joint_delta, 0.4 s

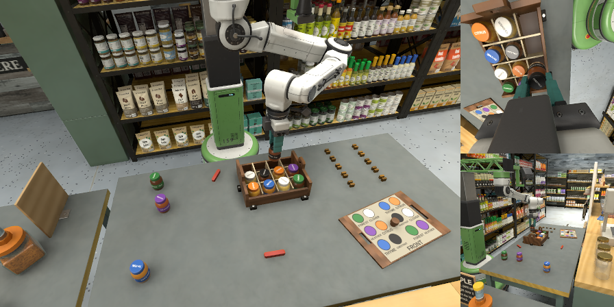R joints -86 74 100 135 -72 -94 41, 583 85 138, 0 0 -100, -100 1 0, 35. Torso joints 506. Base. Camera 1214 -148 689, -75 9 -66, 17 98 -7

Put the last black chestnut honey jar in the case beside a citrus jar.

R495490522492523510508466 B500500500
